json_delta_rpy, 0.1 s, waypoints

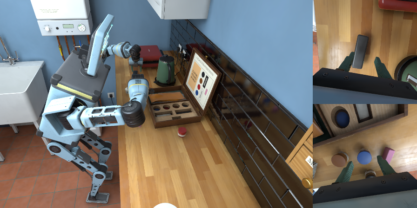R 391 1 82, 0 0 -100, 14 -99 0, 70. L 347 507 82, 1 27 -96, 100 -2 0, 59. Base. Camera 457 -986 885, 4 79 -62, 100 -2 3

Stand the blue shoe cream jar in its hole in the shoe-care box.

{"right": {"position": {"x": 0.2, "y": -0.1, "z": -0.1}, "rotation": {"roll": 0.4, "pitch": 0.0, "yaw": 0.1}}, "left": {"position": {"x": -9.4, "y": 9.8, "z": -5.0}, "rotation": {"roll": 0.2, "pitch": 0.1, "yaw": -0.2}}, "base": {"forward": 0.0, "left": 0.1, "turn_left": 0.0}}
